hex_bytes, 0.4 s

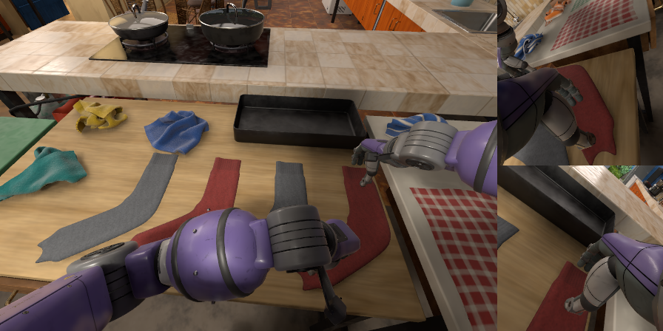R 304 458 381, 0 100 0, 8 0 100, 60, tips 15 10 124, 21 84 125, 4 84 125, -12 85 122. L 158 458 146, 0 100 -1, -88 -1 -47, 60, tips 15 -10 124, 21 -85 126, 4 -84 125, -12 -85 122. Base. Head 0 49. Camera 1304, 0 75 66, 100 0 0

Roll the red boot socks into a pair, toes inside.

7F38028848008008006068008008008008008008008008008008008008017F987F80080080060A800800800800800800800800800800800800800800800800800
